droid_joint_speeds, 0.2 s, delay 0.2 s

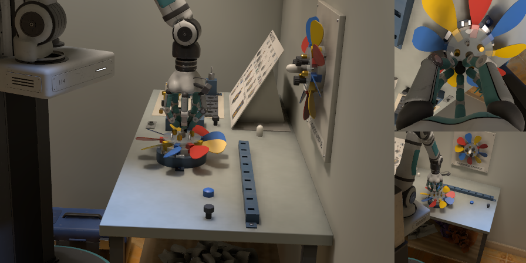R joints -18 21 128 0 32 -170, 447 127 101, 0 0 -100, -99 -13 0, 27, tips 0 -22 146, 20 -6 146, 13 17 147, -13 17 147, -21 -7 147. Torso joints 633. Camera 1183 -1358 614, -40 86 -31, 90 43 3

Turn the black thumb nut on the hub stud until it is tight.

[0.01, 0.00, 0.00, 0.00, 0.00, 1.56, 0.96, 0.000, 0.014, 0.005, 0.012, -0.004, 0.006, 0.001, 0.008, 0.002, 0.010, -0.018, 0.001, -0.010, -0.004, -0.001, 0.000]
